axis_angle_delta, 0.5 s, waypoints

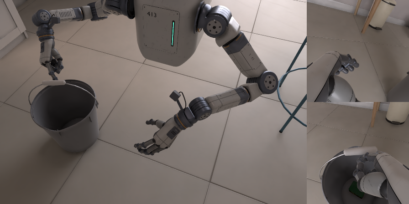R 260 -365 374, -8 54 -84, 99 -1 -10, 0, tips 33 78 95, 29 110 121, 5 40 64, -10 38 58, -22 37 54. L 394 56 334, -5 -81 -58, -99 -3 13, 83, tips 15 3 124, 21 -96 125, 4 -96 125, -12 -97 122, -28 -97 106. Camera 796 273 1079, -58 -25 -78, -39 92 -1

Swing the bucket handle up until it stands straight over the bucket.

right position: -5.8 -2.4 4.0; rotation: 0.23 0.83 0.51 0.1; thumb: 0.0 0.0 0.0; index: 0.0 0.1 -0.1; middle: 0.0 0.0 0.0; ring: 0.0 0.0 0.0; little: 0.0 0.0 0.0
left gripper: 8.3; thumb: 0.0 0.0 0.0; index: -0.1 0.0 0.0; middle: 0.0 0.0 0.0; ring: 0.0 0.0 0.0; little: 0.0 0.0 0.0
